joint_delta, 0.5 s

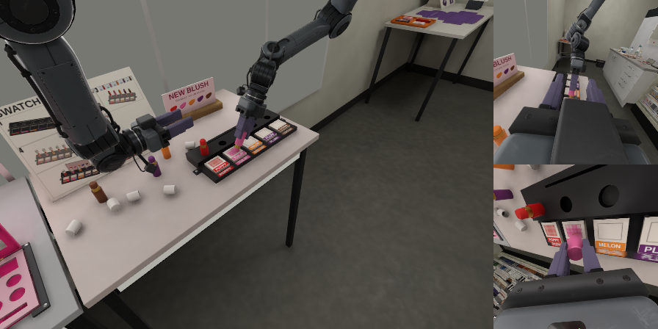R joints 26 14 -87 93 -34 -42 -54, 208 146 84, 0 51 -86, 1 -86 -51, 26. L joints 22 78 -90 86 1 82 24, 219 344 234, 0 -100 0, -100 0 0, 46. Torso joints 669. Base. Camera -345 612 598, 56 -49 -67, -68 -73 -4

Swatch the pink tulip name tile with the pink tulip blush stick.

R513460514450477512507474 L500501499500500501499500 B500500500
